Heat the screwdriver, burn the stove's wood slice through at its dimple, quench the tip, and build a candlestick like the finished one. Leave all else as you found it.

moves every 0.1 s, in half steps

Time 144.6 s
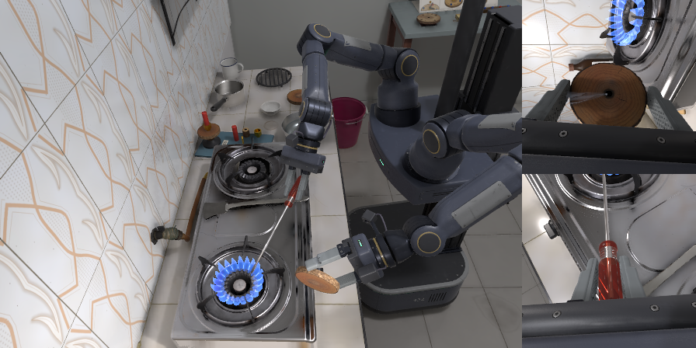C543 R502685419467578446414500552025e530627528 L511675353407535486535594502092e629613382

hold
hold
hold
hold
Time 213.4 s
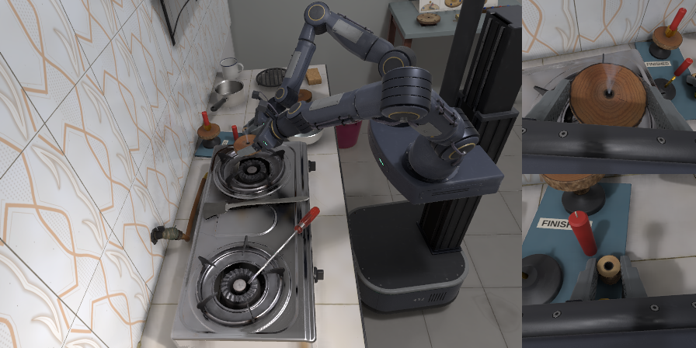C543 R460724550423564505506500600027e540635596 L470679475425557532539500592092e564605411

hold
hold
hold
R503478499
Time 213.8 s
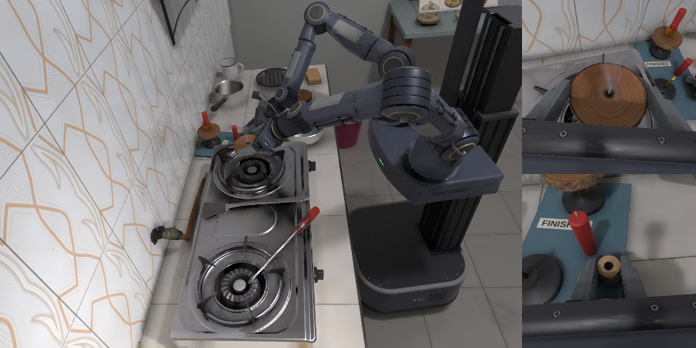C543 R460724550423564505506500600027e540635596 L470679475425557532539500592092e564605411

R502456496
R502436486
R500426470
R500428444e501456466
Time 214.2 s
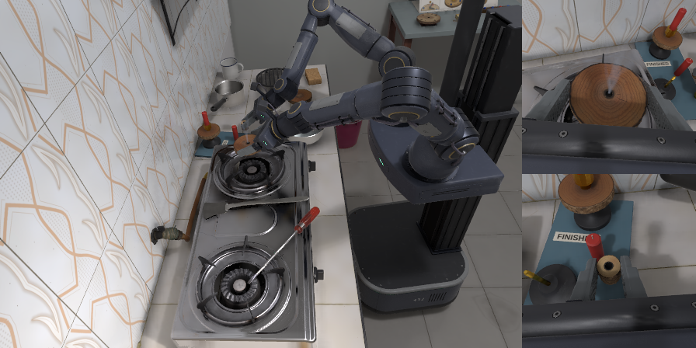C543 R459711547423564505506500600027e543625593 L470679475425557532539500592092e564605411

R499442426e489474460
R497460420
R498478428
R499490441
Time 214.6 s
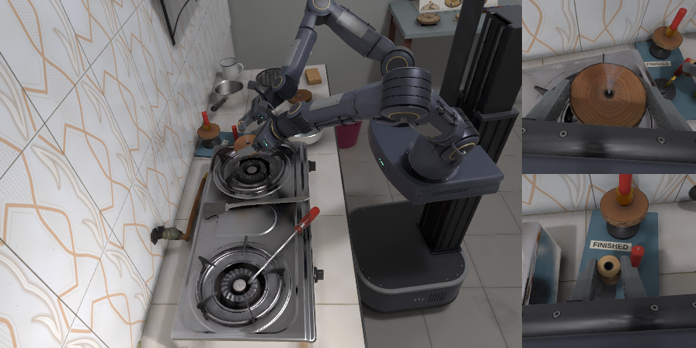C543 R459703531423564505506499600027e539622583 L470679475425557532539500592092e564605411

R500498459
R501500477
hold
hold
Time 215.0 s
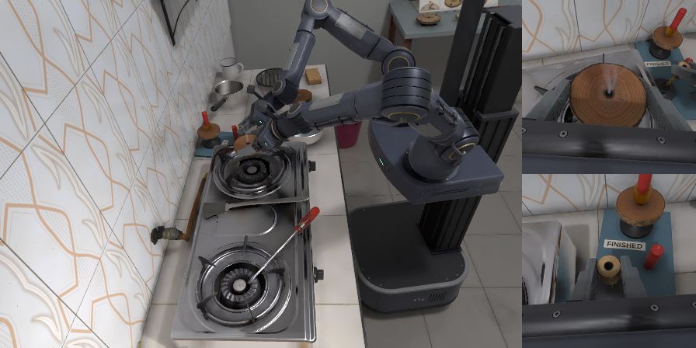C543 R458702525423564505506499600027e536623580 L470679475425557532539499592092e564605411

hold
hold
R502506501
R502514501
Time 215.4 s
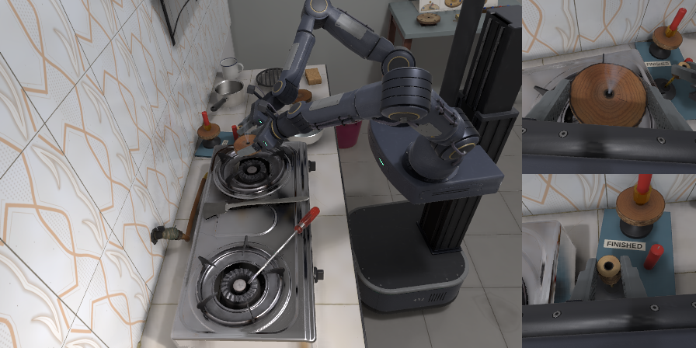C543 R459703525423564505506499600027e536623580 L470679475425557532539500592092e564605411

R502516501
R502514501
hold
hold
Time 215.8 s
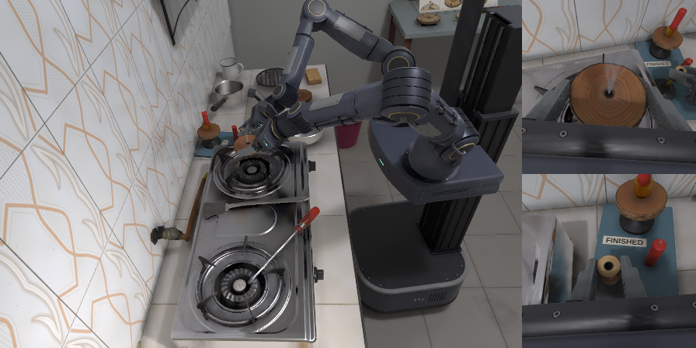C543 R459706525423564505506499600027e535625580 L470679475425557532539500592092e564605411

hold
R500512500
R500524500
R502532501
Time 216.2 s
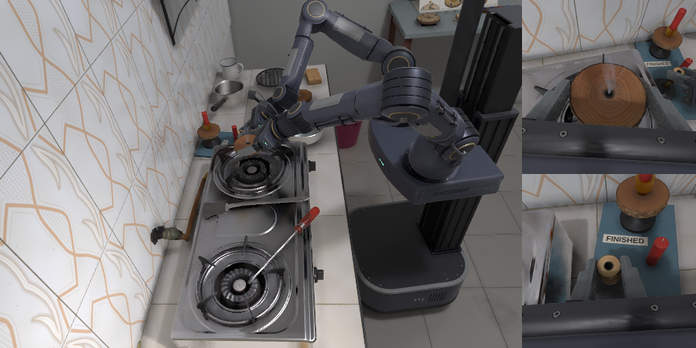C543 R458709525423564505506499600027e534627580 L470679475425557532539500592092e564605411

R502534501
R502534501
R502530501
R503520499
